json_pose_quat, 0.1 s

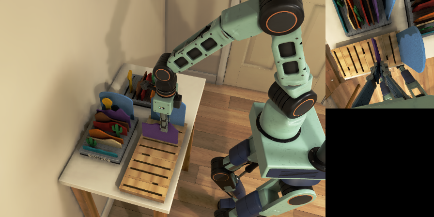R 420 -20 937, 0 0 -100, -26 -97 0, 5. Base. Camera 414 662 1823, 1 -65 -76, -100 -3 0
{"arm": {"position": [0.420, -0.020, 0.937], "rotation": [0.000, -0.991, 0.131, -0.002], "gripper": 0.005}, "base": [0.000, 0.000, 0.000]}

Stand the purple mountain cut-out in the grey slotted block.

{"arm": {"position": [0.420, -0.020, 0.945], "gripper": 0.000}}
